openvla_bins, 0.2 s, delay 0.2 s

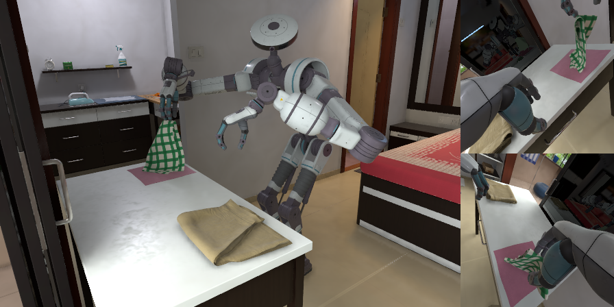R -282 -184 1536, 4 95 30, -27 30 -91, 49, tips 21 23 153, 30 93 155, 7 93 154. L 7 -36 1324, -11 96 27, 96 3 27, 50, tips 21 -23 154, 30 -93 155, 6 -93 155. Base. Camera 1394, -3 -95 -30

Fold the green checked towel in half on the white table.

125 124 116 126 109 122 106 128 128 128 128 128 128 128 128 128 128 128 128 128 128 128 108 128 128 128 128 128 128 128 128 128 128 128 128
